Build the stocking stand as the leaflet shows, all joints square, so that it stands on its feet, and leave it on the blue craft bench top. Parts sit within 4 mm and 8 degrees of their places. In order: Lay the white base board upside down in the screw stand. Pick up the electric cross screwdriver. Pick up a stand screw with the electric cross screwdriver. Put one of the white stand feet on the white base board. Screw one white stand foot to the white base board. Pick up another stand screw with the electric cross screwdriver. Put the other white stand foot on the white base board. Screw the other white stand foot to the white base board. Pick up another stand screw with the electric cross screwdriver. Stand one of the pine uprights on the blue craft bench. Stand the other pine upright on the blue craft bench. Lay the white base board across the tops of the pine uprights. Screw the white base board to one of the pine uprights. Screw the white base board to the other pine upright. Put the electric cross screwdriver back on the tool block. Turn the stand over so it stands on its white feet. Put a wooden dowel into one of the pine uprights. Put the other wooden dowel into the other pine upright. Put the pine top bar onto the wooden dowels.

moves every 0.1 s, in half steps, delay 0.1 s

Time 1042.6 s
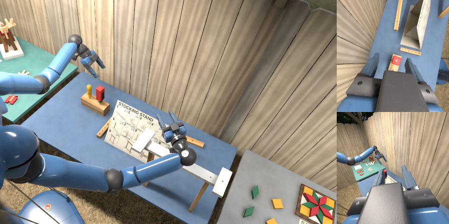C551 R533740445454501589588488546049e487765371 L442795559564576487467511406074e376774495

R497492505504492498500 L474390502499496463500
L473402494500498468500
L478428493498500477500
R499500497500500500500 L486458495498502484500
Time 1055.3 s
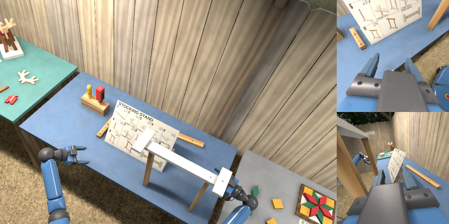C551 R607817413421496561561498579049e601847324 L441857446574556537533517407074e423859357

R520528453482496498500 L572482501496522489500
R528528427482498498500 L599474500496530482500
R517512409494500500500 L614466494495534479500
R498496403505500502500 L619462489492536477500
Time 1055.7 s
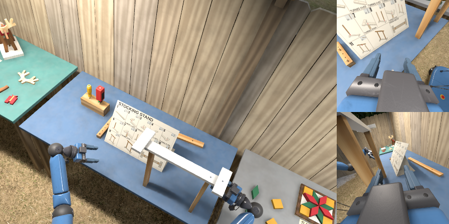C551 R612822399420502560560505580066e603853316 L461852446586547518515511402066e429854364

R466498419509488501500 L617460483492538475500
R441510440510474499500 L615458477492538475500
R449516469506474498500 L611456472490536476500
R469516490502480499500 L609452467490536476500
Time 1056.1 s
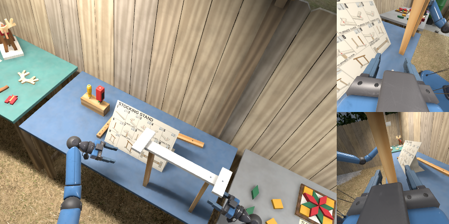C551 R603823385413500550550500587066e599860311 L487843441595531489488504401066e439847371

R485510499500488500500 L608448463489536474500
L604444458489536474500
R499498498 L594444455490534476500
L584448456488532479500
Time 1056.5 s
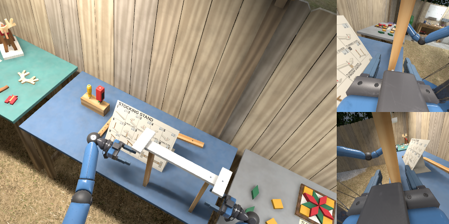C551 R601825385411500545545500589066e598859312 L510831432592511462461500408066e451840376

L562460466490524482500
L537474479494514489500
L516488490498506494500
L503496497499502498500
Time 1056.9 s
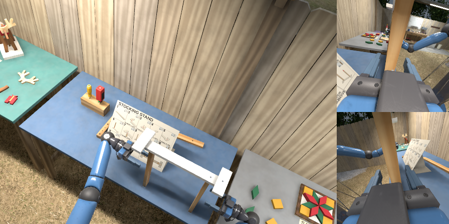C551 R601825385411500545545500589066e598859312 L520825427587500450450500413066e457836378

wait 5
L500500500
hold
L500500500
hold
hold
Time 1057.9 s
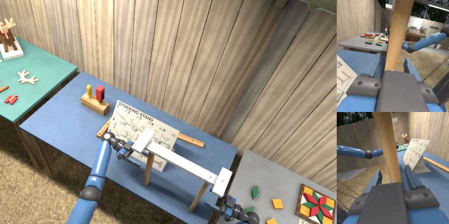C551 R601825385411500545545500589066e598859312 L520825427586500450450500414066e457835378

R491500503 L509498495
R480500509 L519498487
R472500516 L528498482
R466498518 L531498481
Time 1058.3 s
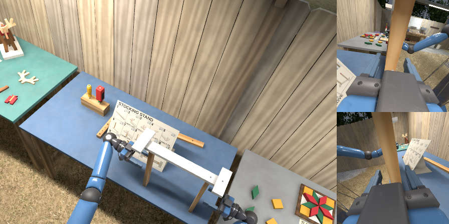C551 R597825387411500545545500589066e596860313 L523825425586500450450500414066e459838377

R467498516 L530498483
R473500514 L525500485
R477500512 L521500487
R478500510499500498500 L519500487
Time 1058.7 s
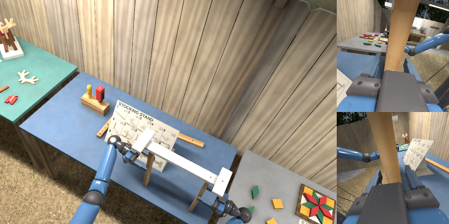C551 R591825390411500545545500589066e593862314 L529825422587500450450500413066e462841374

R486498507 L514500491
R493498504 L509500495
R496500501
hold
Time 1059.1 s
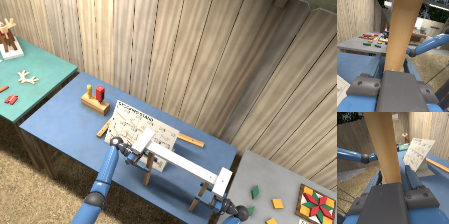C551 R589825392411501545545500589066e592862314 L531825420586500450450500414066e463841374

hold
R500498500500500500460 L499498498500500500460
R500498500500500500460 L499498498500500500460
R500500500500500500460 L500500500499500498460
L500500500
R499500498500500500460 L500498500500500500460
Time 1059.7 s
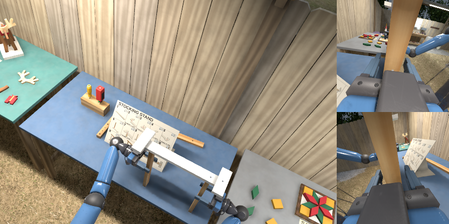C551 R589825392411501545545500589049e592862314 L531825420586499450450500414052e463842373

R499498498500500500460 L500498500501500502460
R499498498500500500490 L500498500500500500490
R499498498500500500490 L499498498500500500490
R499498498500500500490 L499498498500500500490
hold
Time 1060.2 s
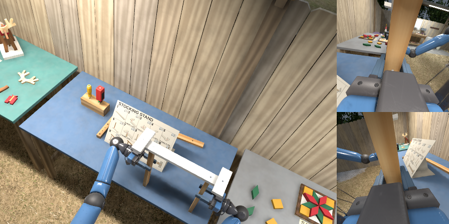C551 R589825392411501545545500589042e592862314 L531825420586499450450500414042e463842374

R500498500
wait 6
L499496498
hold
hold
hold
R499492498 L499490498
R499484498 L499482496
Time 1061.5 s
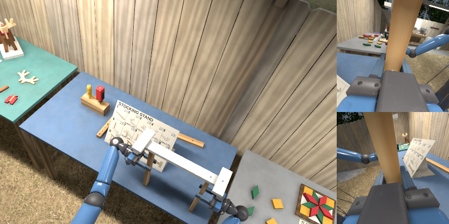C551 R589824392411500545545500589042e592862314 L531824420586500450450500414042e463842374

R499474498 L499474496
R497472499 L499470498500500500500
R497476499493502504500 L499474498493500504500
R499484498486502507500 L499482498486500507500
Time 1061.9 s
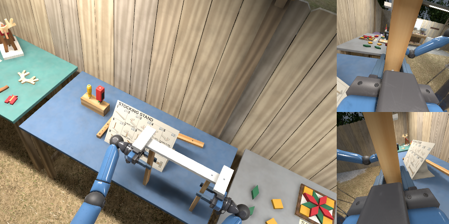C551 R589820392411500545545503589042e593860315 L531819420587500450450497414042e463840374

R499490498482500508500 L499490498482500508500
R499494498480502509500 L499496498480500509500
R499498498478502510500 L499498496478500510500
R499498498475500513500 L499496496475500513500
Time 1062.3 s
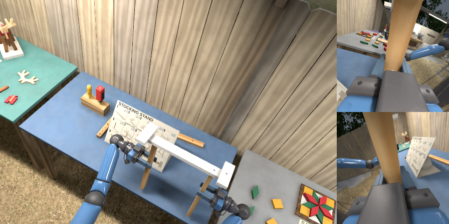C551 R589819392411500545544521587042e593860316 L531818420587498450451479416042e463840374

R499498498471502514500 L499496498471500514500
R499498498467502516500 L499498498467500516500
R500498500464502519500 L499496498462500519500
R499498498458502521500 L499496498457500521500
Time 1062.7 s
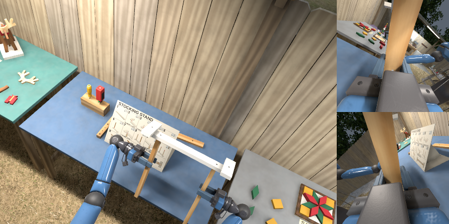C551 R589819392411500545539549578042e593860316 L531818420587497451456451425042e463841374

R497498499455502522500 L499496496453500523500
R497498499452502525500 L499496496450500526500
R499496498448502526500 L499496498446500527500
R499496498444502528500 L499496498442500528500
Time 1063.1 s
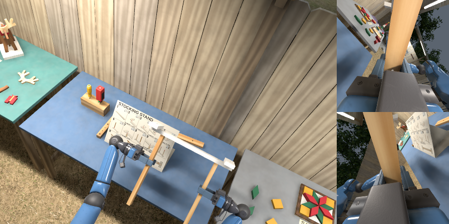C551 R588819392411500545526582550042e593860316 L531818420588496452470417452042e463842373

R499496498443502530500 L499496498439500532500
R499498498441502531500 L499496498437500532500
R499498498439500532500 L499498496437500532500
R499500498437500532500 L499502496435500533500
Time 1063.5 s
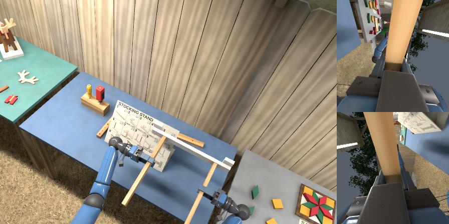C551 R589819392411500545501600504042e593860315 L531818421589495455494400499042e462844372

R497508499437502532500 L499510498435500533500
R497518499439502532500 L499518498437500532500
R499526498441500531500 L499526498439500532500
R499530498443500530500 L499530498440500529500
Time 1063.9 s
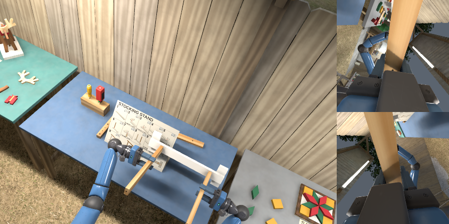C551 R588823392411500546477586455042e592862314 L531822421590496458519414548042e462847370

R499530496447500529500 L499532498446500527500
R499528498452502525500 L499530498450500526500
R499526498455500524500 L499528498455500524500
R499522498459500523500 L499524498459500523500
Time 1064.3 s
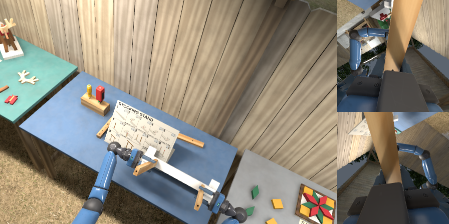C551 R588830391411500546462554425042e590864312 L532830421591498459533446578042e461849368

R499516498463502521500 L499518498462500519500
R499512498466502518500 L499514498466500518500
R499508498472502516500 L499510498472500516500
R499506498475502515500 L499506498475500515500
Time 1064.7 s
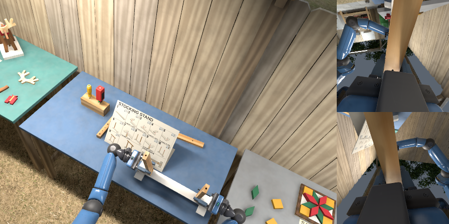C551 R588834391411500546456525414042e589865311 L532834421591499459539475589042e461850368

R500504500477500514500 L499504498477500512500
R500500500481500511500 L499502498481500511500
R499498498482502510500 L499500498482500508500
R497498499486502509500 L499498498484500508500
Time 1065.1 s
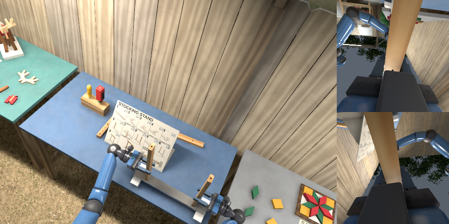C551 R588835391411500546454506411042e589865311 L532835421591500460540494591042e461850368

R500498500493502504500 L499498498491500505500
R500496500499502503500
hold
hold
